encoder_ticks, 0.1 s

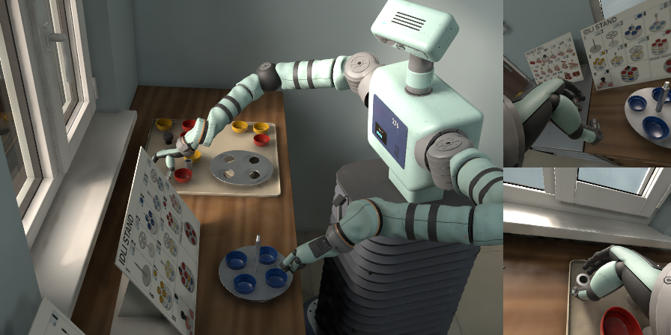R joints 66 54 -72 75 46 -50 130, 689 -280 44, 37 39 -84, 72 -69 0, 36, tips 13 15 104, 17 64 105, 3 64 105. L joints 79 105 -79 130 74 -45 95, 468 312 203, 10 -35 -93, -97 -24 -2, 27, tips 14 -12 90, 13 -66 91, 5 -36 62. Torso joints 221. Base. Camera 842 1094 1070, -25 -77 -58, -96 28 5
2803,2667,1232,2896,2572,1484,3526,36,13,15,104,17,64,105,3,64,105,2946,3248,1149,3528,2894,1541,3128,27,14,-12,90,13,-66,91,5,-36,62,221,0,0,2048

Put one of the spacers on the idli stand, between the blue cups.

2794,2657,1233,2882,2556,1494,3528,25,13,23,104,18,56,105,3,56,105,2946,3249,1149,3528,2894,1541,3128,27,14,-12,90,13,-66,92,5,-37,62,221,0,0,2048
